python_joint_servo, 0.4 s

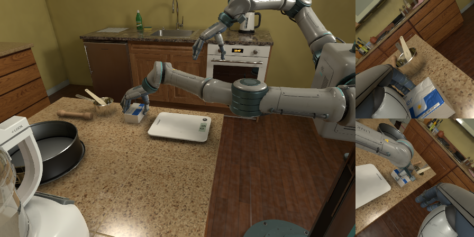R joints 146 45 58 107 88 70 -163, 530 -95 225, 0 0 -100, 94 35 0, 93, tips 15 -10 122, 21 103 119, 4 105 123, -13 105 119, -28 101 98. L joints 89 10 89 40 -103 -62 62, 797 79 32, 14 0 -99, -99 -7 -14, 58, tips 16 -10 122, 21 -83 123, 4 -82 123, -13 -83 120, -28 -81 107. Torso joints 779. Camera 367 809 482, 27 -81 -51, -95 -30 -2
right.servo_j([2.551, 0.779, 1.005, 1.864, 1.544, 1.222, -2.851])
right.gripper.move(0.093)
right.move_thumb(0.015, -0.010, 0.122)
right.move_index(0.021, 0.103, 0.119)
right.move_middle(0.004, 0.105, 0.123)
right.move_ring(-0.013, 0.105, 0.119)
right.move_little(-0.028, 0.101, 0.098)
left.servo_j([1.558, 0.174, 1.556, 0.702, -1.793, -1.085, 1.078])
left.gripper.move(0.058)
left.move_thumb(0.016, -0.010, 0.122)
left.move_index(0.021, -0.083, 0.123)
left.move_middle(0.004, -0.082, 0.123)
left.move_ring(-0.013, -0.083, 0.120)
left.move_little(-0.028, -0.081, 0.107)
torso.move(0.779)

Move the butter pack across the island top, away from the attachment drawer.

right.servo_j([2.551, 0.779, 1.007, 1.865, 1.543, 1.223, -2.850])
left.servo_j([1.620, 0.346, 1.611, 0.930, -1.752, -1.221, 1.125])
left.gripper.move(0.041)
left.move_thumb(0.016, -0.023, 0.120)
left.move_index(0.021, -0.077, 0.123)
left.move_middle(0.004, -0.078, 0.122)
left.move_ring(-0.012, -0.079, 0.119)
